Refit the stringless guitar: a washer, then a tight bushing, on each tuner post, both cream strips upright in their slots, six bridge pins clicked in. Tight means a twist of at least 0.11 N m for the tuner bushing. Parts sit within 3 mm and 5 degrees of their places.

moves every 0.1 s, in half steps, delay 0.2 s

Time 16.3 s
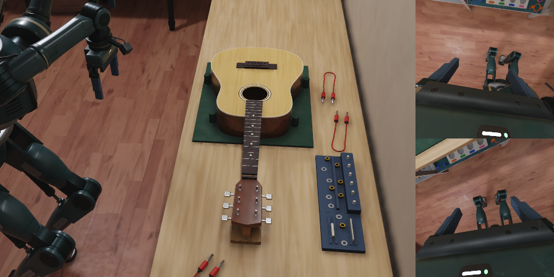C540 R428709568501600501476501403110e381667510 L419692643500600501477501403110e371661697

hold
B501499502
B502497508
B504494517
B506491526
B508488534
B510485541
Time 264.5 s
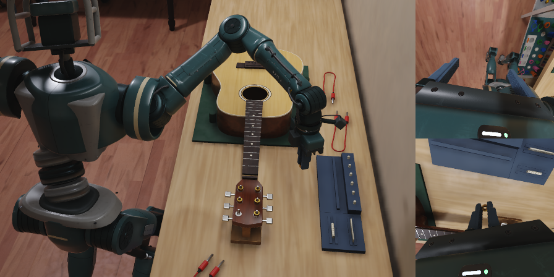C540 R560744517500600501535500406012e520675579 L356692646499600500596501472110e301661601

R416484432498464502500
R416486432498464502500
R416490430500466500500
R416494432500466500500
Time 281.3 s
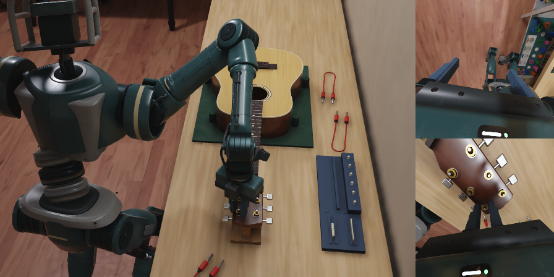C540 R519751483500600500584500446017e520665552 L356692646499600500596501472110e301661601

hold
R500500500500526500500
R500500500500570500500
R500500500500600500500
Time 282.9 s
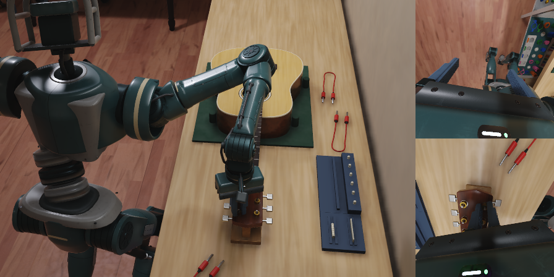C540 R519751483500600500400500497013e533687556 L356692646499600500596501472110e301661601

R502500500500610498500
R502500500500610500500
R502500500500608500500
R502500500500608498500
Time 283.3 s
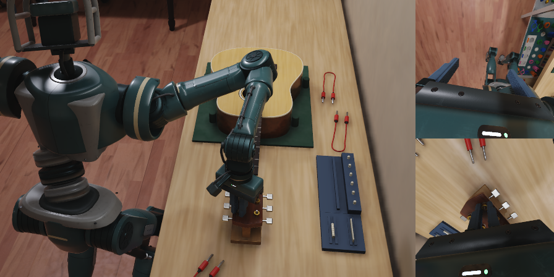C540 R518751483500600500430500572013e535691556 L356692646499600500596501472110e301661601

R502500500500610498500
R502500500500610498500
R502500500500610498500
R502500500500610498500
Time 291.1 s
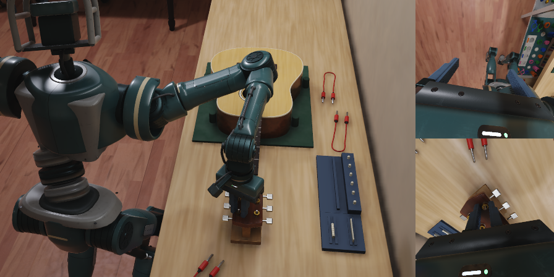C540 R519751483500600500416500554019e534690556 L356692646499600500596501472110e301661601

R500482500
R500464500
R506460501
R513468502500496500500
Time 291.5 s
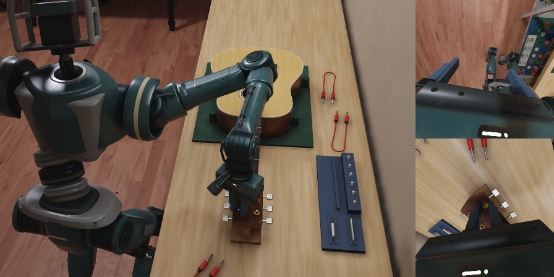C540 R519747483500600500415500553019e534690556 L356692646499600500596501472110e301661601

R527474501500476500500
R539478501500454500496
R547486501500436500500
R551496501500426500500
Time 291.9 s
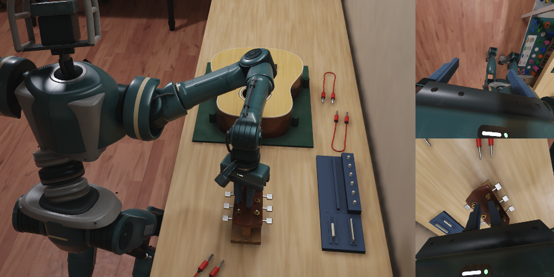C540 R524741483500600500407500537015e534688557 L356692646499600500596501472110e301661601

R553502502500422500500
R553508502500422500500
R553512502500422500500e492482499
R553514500500420500500e493482495
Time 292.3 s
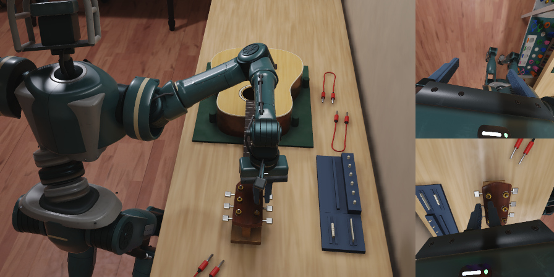C540 R536741483500600501402500480015e532685558 L356692646499600500596501472110e301661601

R553514500500420500500
R551518501500422500500
R551520501500422498500
R549520503500422498500
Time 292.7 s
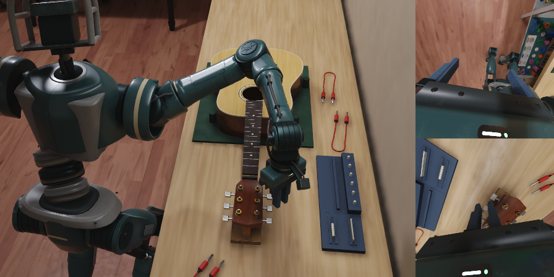C540 R547744483499600500431500428015e531683557 L356692646499600500596501472110e301661601

R549520501500420500500
R549522501500420500500e498494480
R549524501500422500500
R549524501500422500500
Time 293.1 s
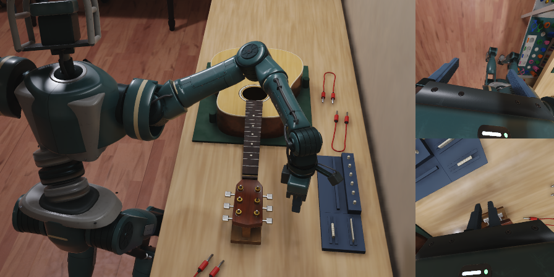C540 R558749484500600501484500401015e531682553 L356692646499600500596501472110e301661601

R547524501500422500500
R547526501500422498500
R547528501500420498500e503506475
R545528502500420500500e503508473
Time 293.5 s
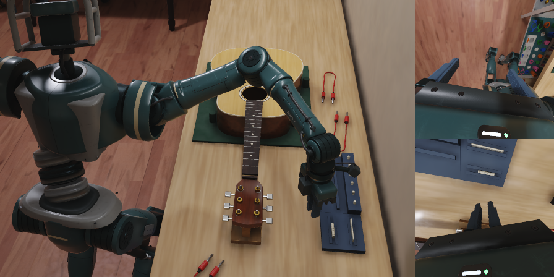C540 R569755484500600500542501409015e532684548 L356692646499600500596501472110e301661601

R539526501500422500500e503512475
R535524500500422500500
R529522501500428498500e508522488
R520520500500436498500
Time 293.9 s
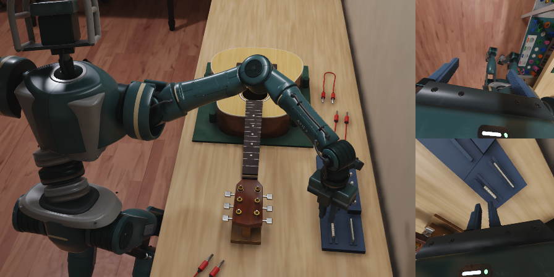C540 R578760484499600500586501450015e533687542 L356692646499600500596501472110e301661601

R512516500500450500500
R508512501500464500500
R504506501500482500500
hold
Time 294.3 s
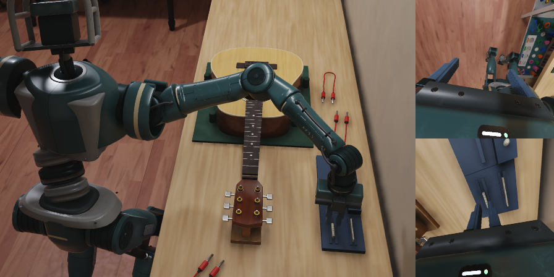C540 R581764484500600500599500487015e534690540 L356692646499600500596501472110e301661601

hold
R502512498
R501526496
R501528496
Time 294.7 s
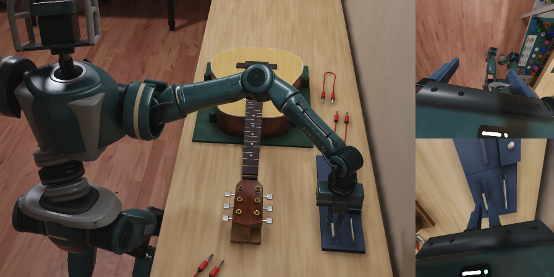C540 R581765484500600500599500489015e534690540 L356692646499600500596501472110e301661601

R500520500
R500512500
R500508500
R500506500
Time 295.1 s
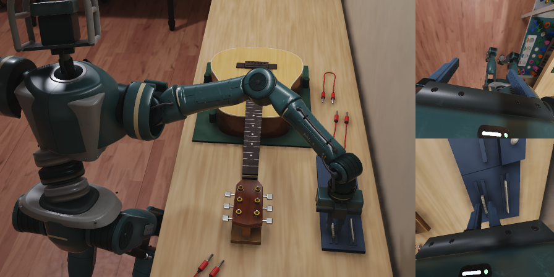C540 R581770484500600500599500489015e535693539 L356692646499600500596501472110e301661601

hold
hold
hold
R500500500500500500485
hold
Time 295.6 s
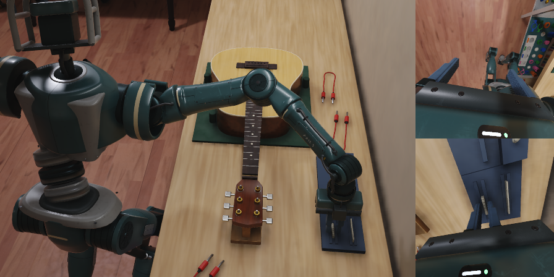C540 R581771484500600500599500489015e535693539 L356692646499600500596501472110e301661601

hold
hold
hold
hold
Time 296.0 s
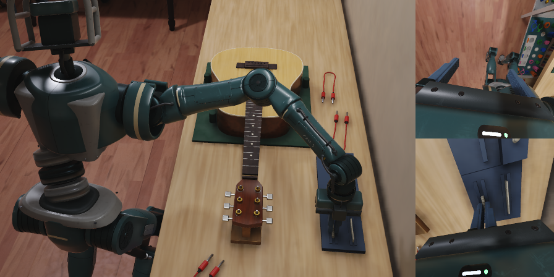C540 R581771484500600500599500489005e535693539 L356692646499600500596501472110e301661601

R500490500
R498476502
R485458509
R469444518500504500500
R451438530500520500500
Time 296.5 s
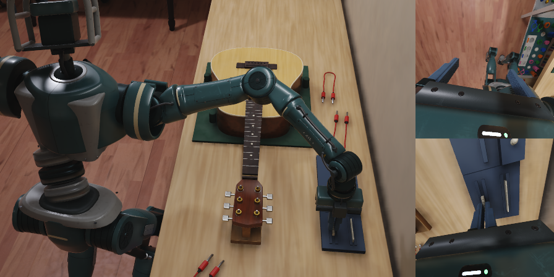C540 R580766485500600500599500489005e534690541 L356692646499600500596501472110e301661601

R438440538500540500500e473440562
R431444543500556500500e470448569
R427450544500566502500e470462571
R425454544500570502500e471472573
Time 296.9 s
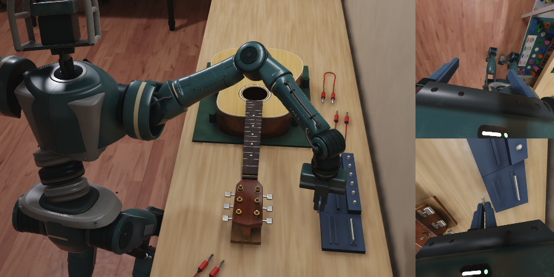C540 R568753492501600500593499463005e529678554 L356692646499600500596501472110e301661601

R425458546500570502500e469480573
R421462547502570502500
R419466548502570502500
R420474549500570502500
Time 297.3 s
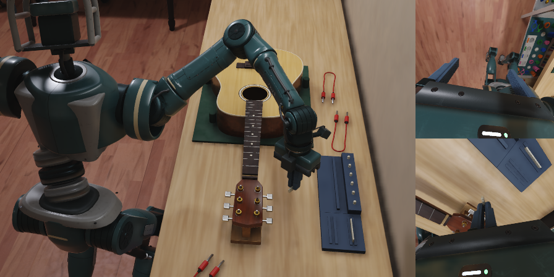C540 R551743502501600500561499421005e522673570 L356692646499600500596501472110e301661601

R418484550500570502500
R425502544500566502500
R436520536500558502500
R458528524502544500500
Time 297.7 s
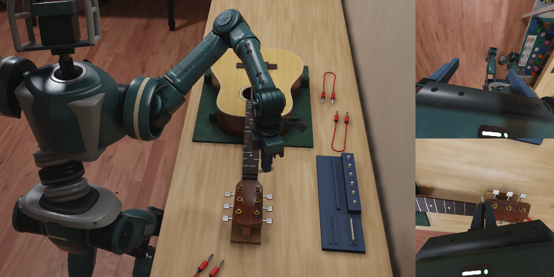C540 R534740513500600499515499401005e516675586 L356692646499600500596501472110e301661601

R480528512502532500500
R492518503500518502500
hold
hold
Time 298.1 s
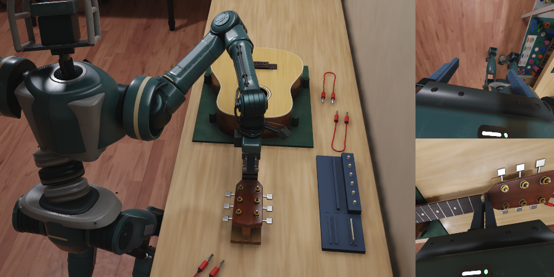C540 R528745516500600500490500401005e515679590 L356692646499600500596501472110e301661601

hold
R500508500
R500514500
R500514500
R500510500
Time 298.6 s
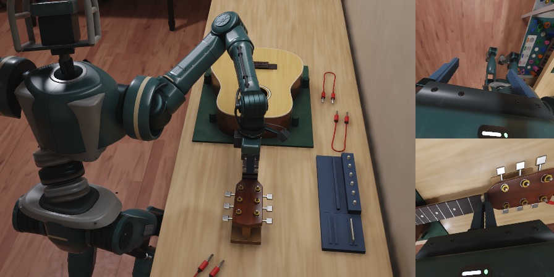C540 R528746516499600500490500401005e516679590 L356692646499600500596501472110e301661601

R500506500
R500506500
R500506500
R500508500
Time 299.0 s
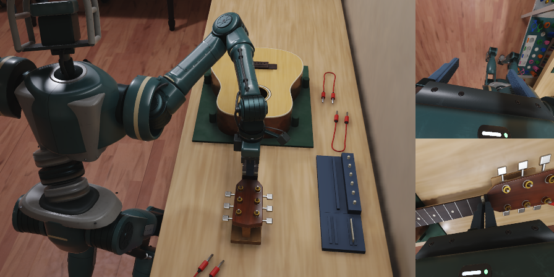C540 R528748516500600500490500401005e516680590 L356692646499600500596501472110e301661601

R500506500
R500504500
hold
hold
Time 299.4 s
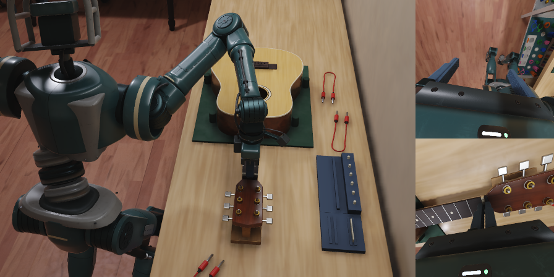C540 R528750516500600500490500401005e516680589 L356692646499600500596501472110e301661601

R500504500500500500510
R500504500500500500507
hold
hold
hold
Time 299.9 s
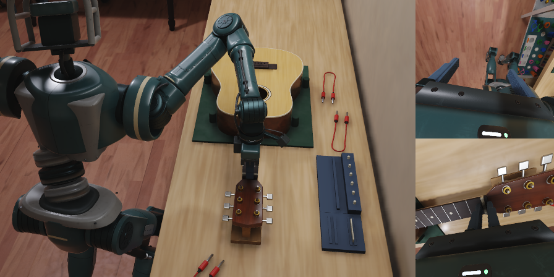C540 R528750516500600500489500401012e516680589 L356692646499600500596501472110e301661601

hold
R500490502
R504478499
R526468489
R551468476500496500500
R573480464500478500500
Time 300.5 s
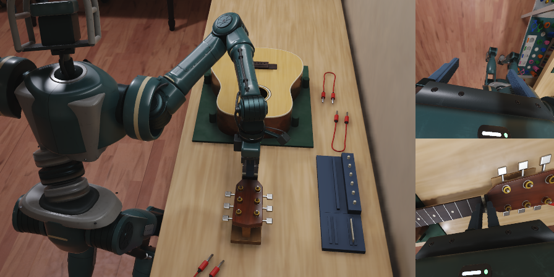C540 R529747516500600500490500401012e516679589 L356692646499600500596501472110e301661601

R588496457500460500503
R593508454500444500500
R595514454500434500500e531494427
R593520454500430498500
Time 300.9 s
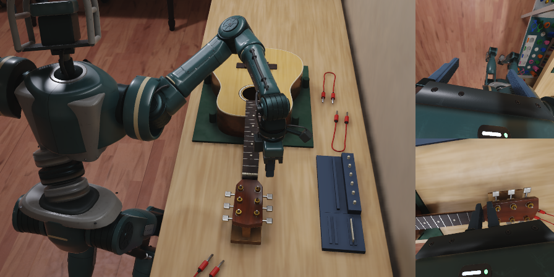C540 R545743508499600500511500401015e523679577 L356692646499600500596501472110e301661601

R594524456500430498500
R594528456500430498500
R592532457500430498500
R590538457500430498500
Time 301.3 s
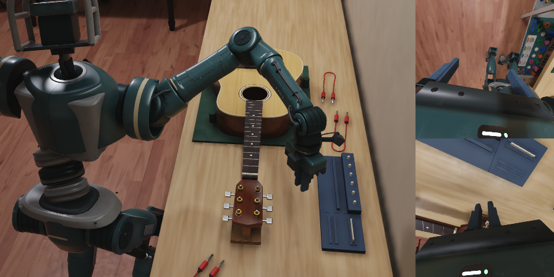C540 R566748498499600500559501419015e530681560 L356692646499600500596501472110e301661601

R588540457500430498500
R580544459500434498500
R569548465500442498500
R547544477500456498500
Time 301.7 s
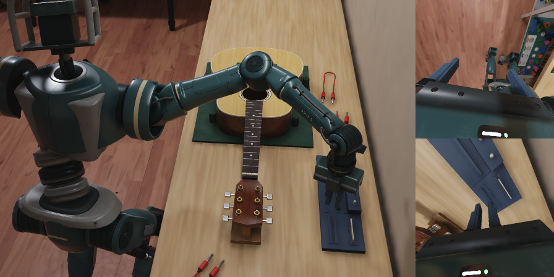C540 R585756489499600500591501459015e535693542 L356692646499600500596501472110e301661601

R526534489500468498500
R513518495500482498500
hold
hold
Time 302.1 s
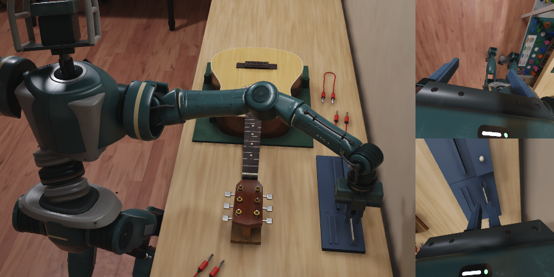C540 R593764485500600500599500488015e536702533 L356692646499600500596501472110e301661601

hold
R502512498
R503526495
R501528496
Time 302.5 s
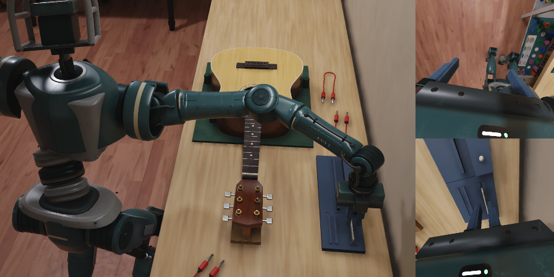C540 R594765485500600500599500489015e536702532 L356692646499600500596501472110e301661601

R500522498
R500512500
R500508500
hold
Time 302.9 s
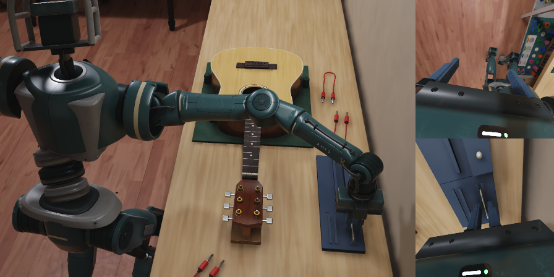C540 R594770484500600500599500489015e537705531 L356692646499600500596501472110e301661601

R500504500
hold
hold
hold
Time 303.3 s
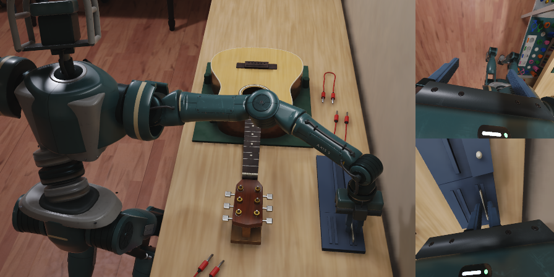C540 R594771484500600500599500489015e537705531 L356692646499600500596501472110e301661601

R500500500500500500485
hold
hold
hold
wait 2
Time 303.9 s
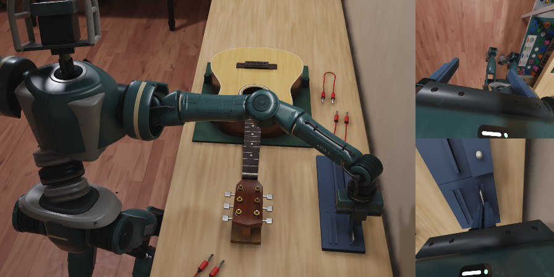C540 R594771484500600500599500489002e537705531 L356692646499600500596501472110e301661601

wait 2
R500488500
R499474504
R493458526e497454529
R483450552500502500500e493428558
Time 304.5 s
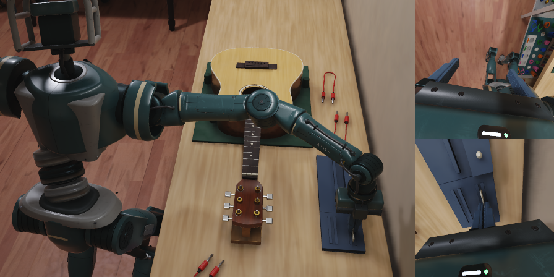C540 R594768484500600500599500489002e537704532 L356692646499600500596501472110e301661601

R475452576500510500500e487422582
R470460593500518502500
R468466602500524502500
R466470602500528502500
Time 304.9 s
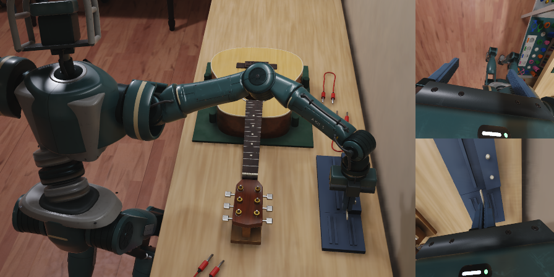C540 R589758500501600500598499482002e534688549 L356692646499600500596501472110e301661601

R466472604500528502500
R468476604500530502500e459468587
R468478604500530500500
R468478604502530500500
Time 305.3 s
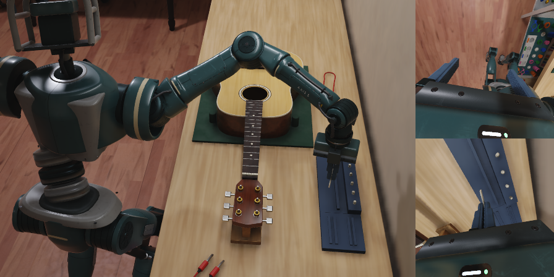C540 R582752522500600499592500462002e526679570 L356692646499600500596501472110e301661601

R468480604502530502500
R468482604500530502500
R468482604500530500500e444496571
R467484606502530500500e441498564
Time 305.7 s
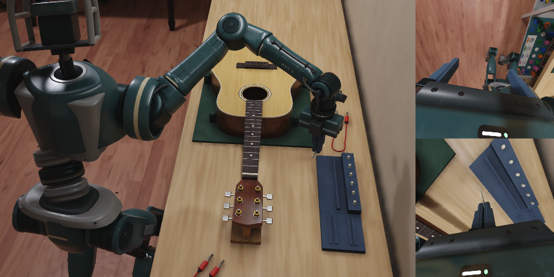C540 R575748545500600499581500442002e515677588 L356692646499600500596501472110e301661601

R468484604502528500500e440506562
R468486604500528502500e442510558
R469488605500530502500e440512552
R466488604500530500500e440516548
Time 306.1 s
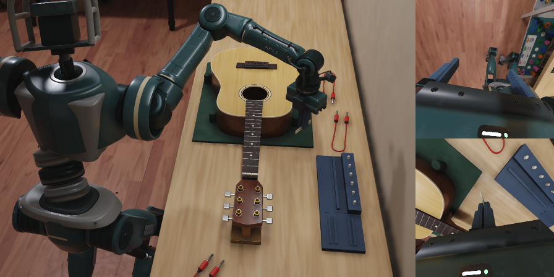C540 R568744568500600500566500425002e502678602 L356692646499600500596501472110e301661601

R466488604502528500500e441516542
R468490604502528500500e444518537
R468492604500530502500e449520532
R467492606500530502500e452520527
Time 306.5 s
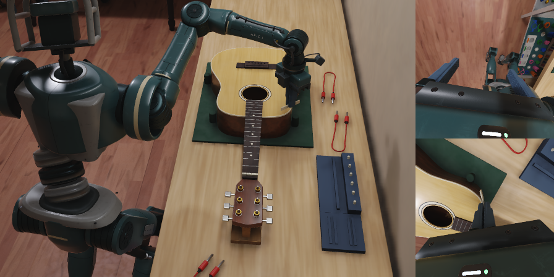C540 R561742591500600500548500412002e489682612 L356692646499600500596501472110e301661601

R467494606502530500500e453518523
R469494605502530500500e459518520
R468496604500530500500e466520516
R469498605500530500500e472520513
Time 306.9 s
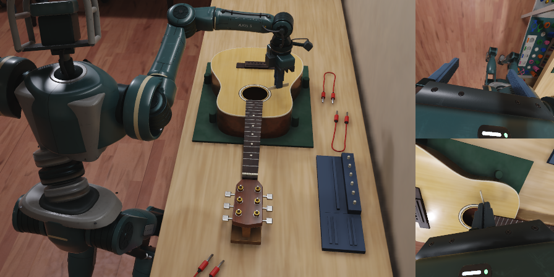C540 R554740614500600500527500404002e479686618 L356692646499600500596501472110e301661601

R467500606502528500500
R466504604502528500500
R469510597502528500500
R474514588502524500500
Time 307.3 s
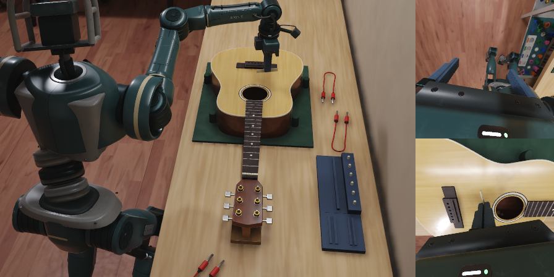C540 R547740637500600499506499400002e474691621 L356692646499600500596501472110e301661601

R482516566502518500500
R489516541500514500500
R495512519
hold
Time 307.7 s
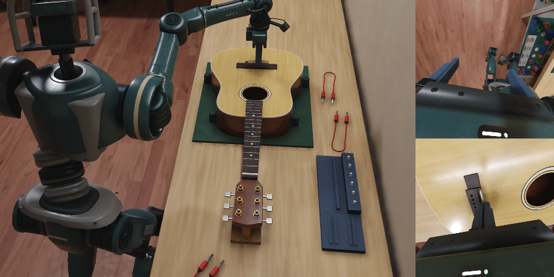C540 R542744652500600499491499400002e474696622 L356692646499600500596501472110e301661601

R500500500
hold
R500500500
R498506500e496494499
R496512501
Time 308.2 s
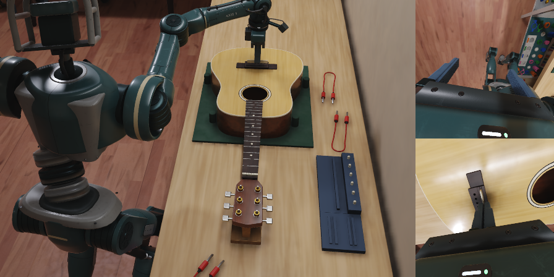C540 R542744653500600500490500400002e474696622 L356692646499600500596501472110e301661601

R498512500
R500510502
R500508502
R500506500
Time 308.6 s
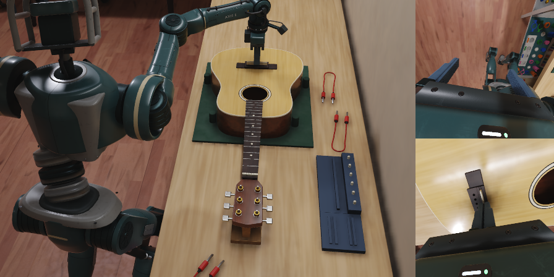C540 R542747653500600500490500400002e473696622 L356692646499600500596501472110e301661601

R500506500
R500506500
R500508500
hold
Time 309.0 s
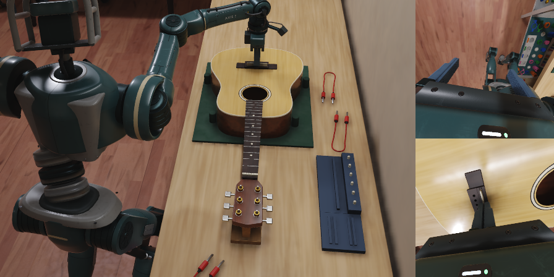C540 R542748653500600500490500400002e473697622 L356692646499600500596501472110e301661601

R500502500
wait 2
R500502500500502500510
R500502500500502500508
hold
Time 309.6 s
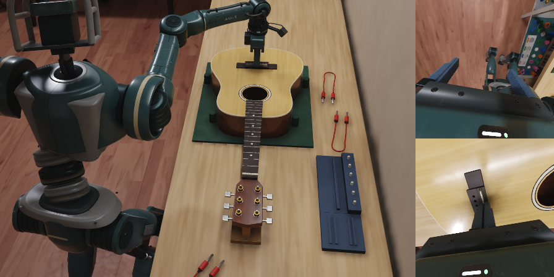C540 R542749653500600500490500401002e473697622 L356692646499600500596501472110e301661601

R500500500
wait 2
R500488500
R503478495
R517472472
